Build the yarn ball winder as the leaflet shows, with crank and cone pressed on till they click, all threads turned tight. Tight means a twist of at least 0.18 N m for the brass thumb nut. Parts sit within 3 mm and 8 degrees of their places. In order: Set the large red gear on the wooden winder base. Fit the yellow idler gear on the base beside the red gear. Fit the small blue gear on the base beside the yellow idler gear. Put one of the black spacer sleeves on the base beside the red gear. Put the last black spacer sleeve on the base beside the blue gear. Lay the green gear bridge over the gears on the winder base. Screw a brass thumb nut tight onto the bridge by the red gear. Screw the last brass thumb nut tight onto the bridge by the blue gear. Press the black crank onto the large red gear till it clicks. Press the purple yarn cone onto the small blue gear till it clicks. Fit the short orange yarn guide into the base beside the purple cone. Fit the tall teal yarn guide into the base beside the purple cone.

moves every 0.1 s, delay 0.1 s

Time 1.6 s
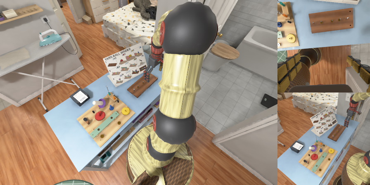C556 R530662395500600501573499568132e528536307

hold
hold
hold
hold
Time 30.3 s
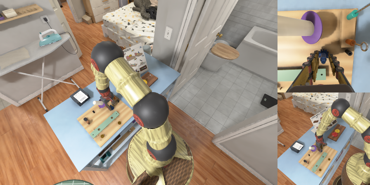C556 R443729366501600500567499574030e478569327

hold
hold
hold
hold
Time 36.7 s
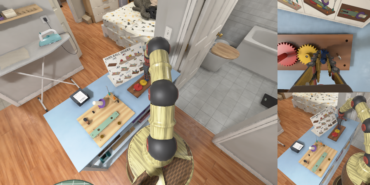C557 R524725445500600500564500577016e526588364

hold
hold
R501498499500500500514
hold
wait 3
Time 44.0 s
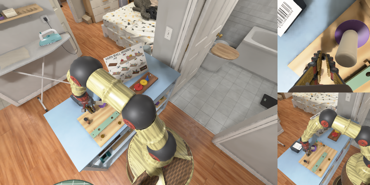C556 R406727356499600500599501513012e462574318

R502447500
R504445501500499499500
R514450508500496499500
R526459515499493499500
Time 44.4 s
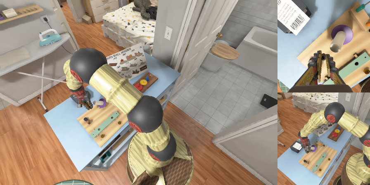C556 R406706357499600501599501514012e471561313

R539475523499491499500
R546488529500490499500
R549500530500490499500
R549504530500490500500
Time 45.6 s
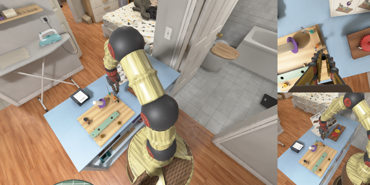C556 R459703390499600500584501554012e496557328

R548508529500490499500
R547508529501490499500
R546511527501490499500
R542513524501490499500
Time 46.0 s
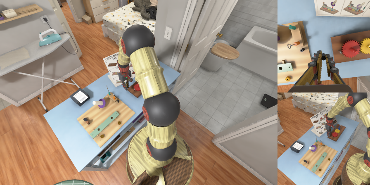C556 R479707402499600499575501566012e504560336

R531515518501492499500
R519514511501495500500
R508508503
R502502499
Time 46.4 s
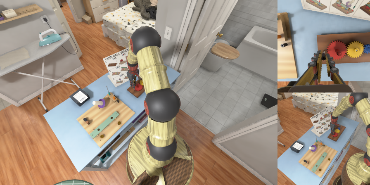C556 R492714410499600500567501574012e510565343

hold
hold
hold
hold
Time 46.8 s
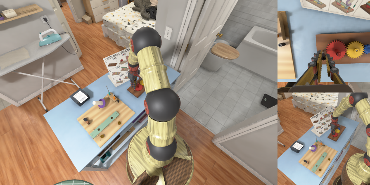C556 R493714411499600500567500574012e510566343

R500498499
hold
R499498498
hold
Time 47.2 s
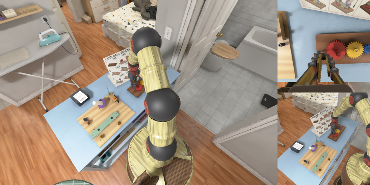C556 R493714411499600500567500574012e510566343

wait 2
R500499498
R499500497
R499502497500500499500
R499504498
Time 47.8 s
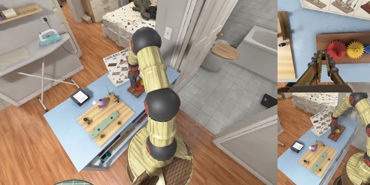C556 R493715410500600500567500574012e510566343

R500504498
R500504498
R500503498
R500498498
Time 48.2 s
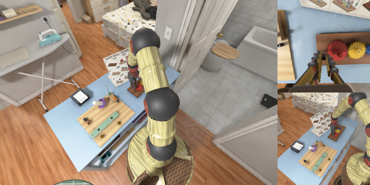C556 R493717410500600500567500574012e509567344

hold
hold
hold
hold
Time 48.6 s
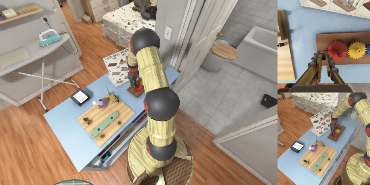C556 R493717410500600500567500574012e509567344

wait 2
R500497499
R500496499
R500496499
R500497499
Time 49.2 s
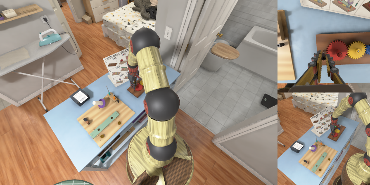C556 R493716410500600500567500574012e509567344

R500499500
R500501500
R500503499
R500504498
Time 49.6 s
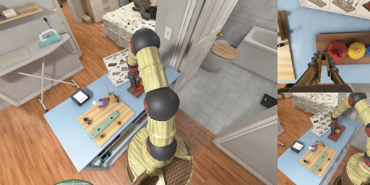C556 R493717410500600500567500574012e509568345

R500504498
R500504498
R500504498
R500504498
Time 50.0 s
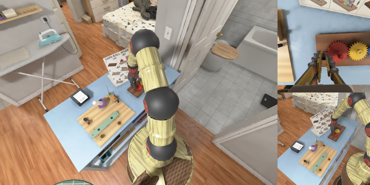C556 R493720410500600500567500574012e509569345

R500504499
R501504499
R500504498
R500504498
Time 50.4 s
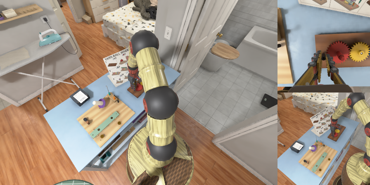C556 R493722410500600500567500574012e509570347

R500498498
hold
hold
hold
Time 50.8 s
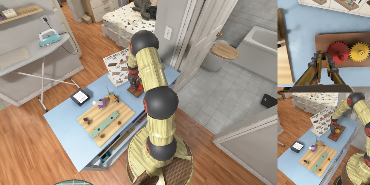C556 R493722410500600500567500574012e509570347

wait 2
R500499499
R500501499
R500503499
R500504498
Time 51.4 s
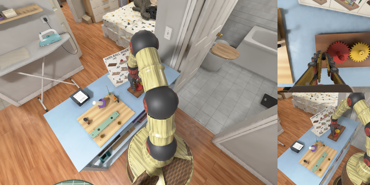C556 R493722410500600500567500574012e508571347

R501503498
R501503498
R500503498
R500504498500500500500
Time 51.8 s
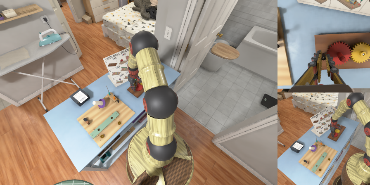C556 R493724410500600500567500574012e509572348

R500504499
R501504499
R501503499
R500503498
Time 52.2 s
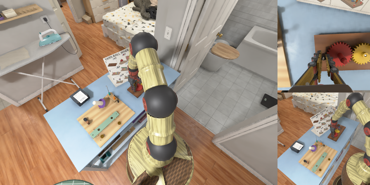C556 R493727410500600500567500574012e508574349

R500503499
hold
hold
R500499499500500500515
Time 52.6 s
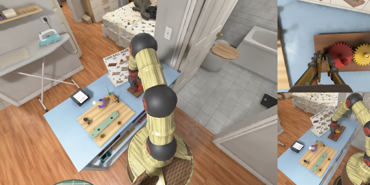C556 R493728410500600500567500574012e508575350

hold
hold
hold
hold
hold
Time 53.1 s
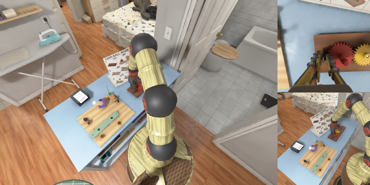C556 R493729410500600500567500574018e508575350

hold
R500498498
R500497498
R501488499
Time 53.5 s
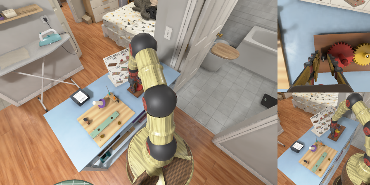C556 R493728410500600500567500574027e508575349

R500474499500500500503
R499459498
R497452495500499500500
R486460487500495500500
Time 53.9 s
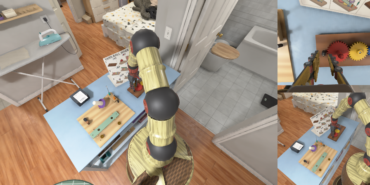C557 R492717410500600500567500574027e509569345

R471477476500491500500
R461499469500488500500
R459513468499488500500
R461520469499488500500
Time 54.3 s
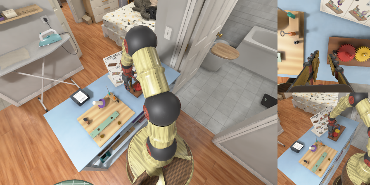C556 R478711400500600501555500584030e503562336

R462522468500488500500
R463522468500488501500
R464520470500488501500
R471517475500490501500
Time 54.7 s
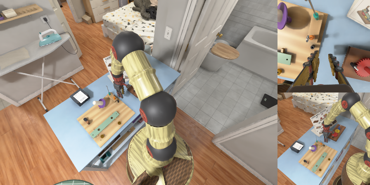C556 R462721387500600500539499592030e492566334

R478513481500493501500
R488506490500496501500
hold
hold
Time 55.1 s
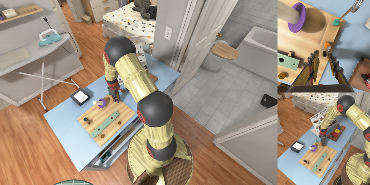C556 R456725382500600501533499595030e488568333

hold
hold
hold
R501508500
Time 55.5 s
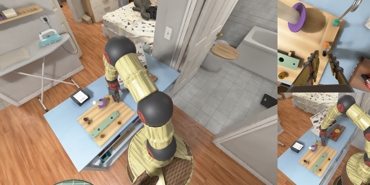C556 R456725382500600501533500595030e488568333

R501516501
R502518501499500500500
R501512501
R501505500
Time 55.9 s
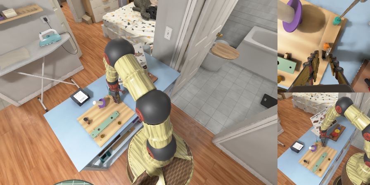C556 R456732382500600499533501594030e486573337

R501500499
hold
R501498499500500500478
hold
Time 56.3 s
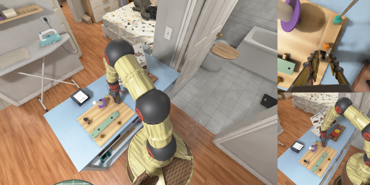C556 R456732383500600500533500594030e486573337

hold
hold
hold
hold
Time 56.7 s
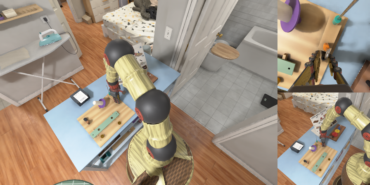C556 R456732383500600499533501594020e486573337

hold
hold
hold
hold
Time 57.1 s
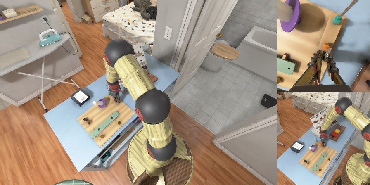C556 R456732383500600499533501594013e486573337

hold
hold
R501491499
R501481499
R501466500
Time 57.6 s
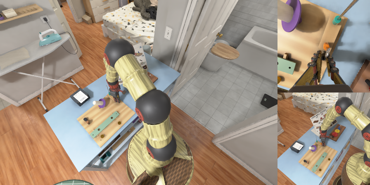C556 R456729382500600500533500594013e487571335

R501456499
R501447499
R502445501
R512450510500502500500
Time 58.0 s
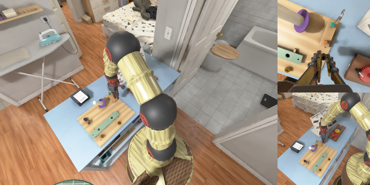C556 R457708383499600500533500594013e493558326

R523460521499504500500
R533476530499506500500
R539490537499506499500
R542501539500506499500
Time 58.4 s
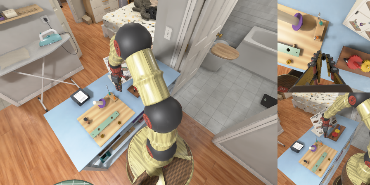C556 R466697392499600500538501592013e500554326

R543505539501506499500
R543506538501506499500
R542506537501506500500
R542507537501506500500
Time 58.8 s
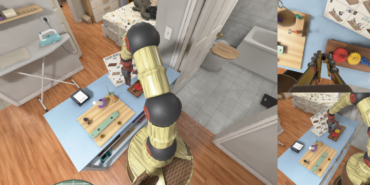C556 R484700408499600499546501589013e507558334

R542508537501506499500
R541507538501507499500
R541507538501507499500
R541507537501506499500
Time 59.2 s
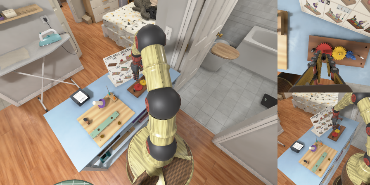C556 R501703425499600499554501584013e514565345

R541507537501506499500
R541507537501506499500
R541509536501506500500
R540511536501506500500
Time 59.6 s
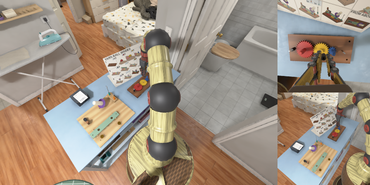C557 R518707440499600499561501579013e522574355

R536513532501506499500
R526514524501504499500
R516514514
R507508505501501500500
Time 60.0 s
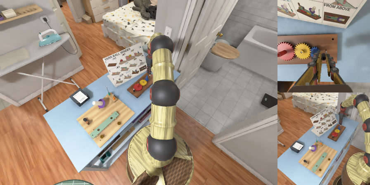C557 R532714453499600499567501575013e530587364

hold
hold
hold
hold
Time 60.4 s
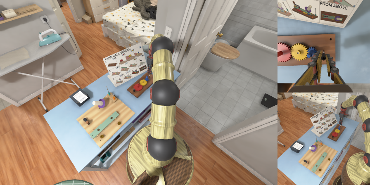C557 R532714454499600500567501574013e530588365

hold
R500500498
R500501498
R500503498501500499500
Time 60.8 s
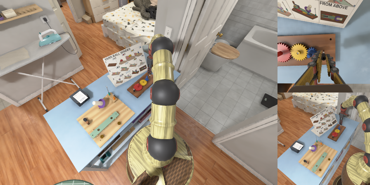C557 R532715454499600499567501574013e530588365

R500504499
R500504498
R500503498
R500503498
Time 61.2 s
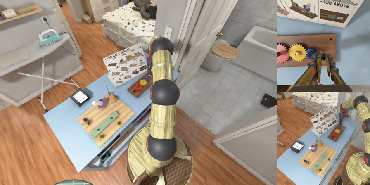C557 R532717454500600500567500574013e530589366

R500505498
R500504499
R500503499
R500503499
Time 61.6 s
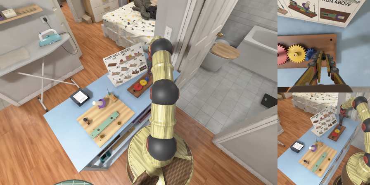C557 R532720454500600500567500574013e530591366

R500503498
R500503498
R500503499
R500504499
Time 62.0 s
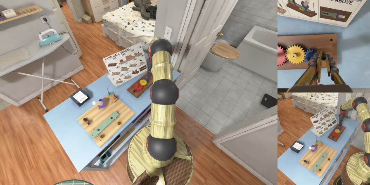C557 R532722454500600500567500574013e530592367

R500498499
R500497498
hold
hold
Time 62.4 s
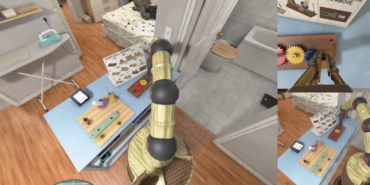C557 R532722454500600500567500574013e530592367

hold
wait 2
R500500498
R500502498
R500504498
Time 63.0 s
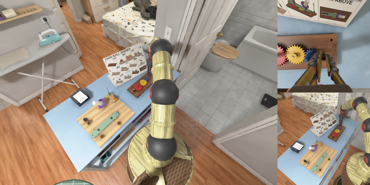C557 R532722454500600500567500574013e530592367

R500504498
R500504498
R500503498
R500503498
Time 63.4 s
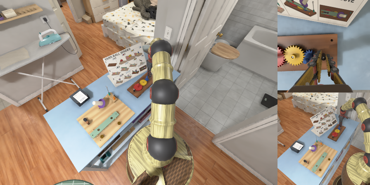C557 R532725454500600500567500574013e530594367

R500503498
R500504498
R501504498
R501504498
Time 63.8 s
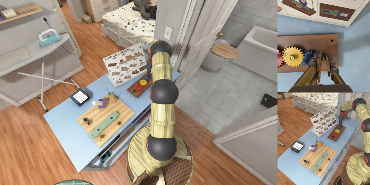C557 R532727454500600500567500574013e530595368

R500503498
R500502498
hold
hold
